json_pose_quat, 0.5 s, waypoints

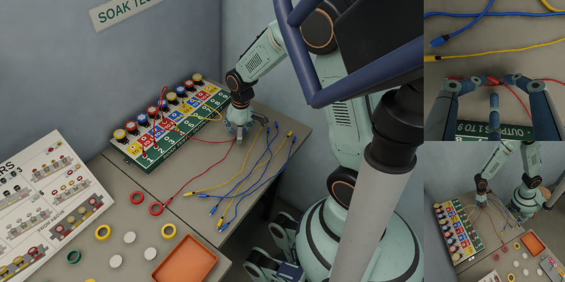R 371 -86 26, 0 -3 -100, 40 92 -2, 36, tips 0 -25 147, 23 13 146, -23 13 147. Base. Camera -1 489 781, 43 -49 -76, -77 -64 -3
{"arm": {"position": [0.371, -0.086, 0.026], "rotation": [0.002, 0.205, 0.979, -0.013], "gripper": 0.036, "thumb": [0.000, -0.025, 0.147], "index": [0.023, 0.013, 0.146], "middle": [-0.023, 0.013, 0.147]}, "base": [0.000, 0.000, 0.000]}

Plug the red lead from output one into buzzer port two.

{"arm": {"position": [0.371, -0.086, 0.021], "middle": [-0.023, 0.013, 0.146]}}
